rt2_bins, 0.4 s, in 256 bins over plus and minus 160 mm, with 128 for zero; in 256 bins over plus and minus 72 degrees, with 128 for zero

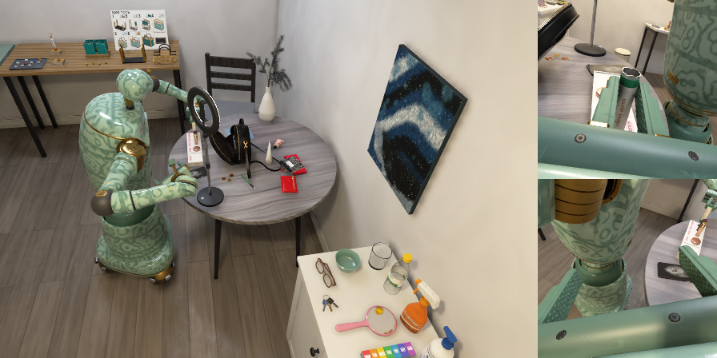R 253 -351 295, -30 88 -37, 86 42 30, 110. L 434 260 129, -27 -96 -1, -96 27 0, 20. Base. Camera 279 -1529 1306, 25 69 -68, 95 -29 5

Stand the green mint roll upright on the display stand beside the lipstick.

0 128 128 128 128 128 128 0 128 128 117 128 128 128 214 128 128 128
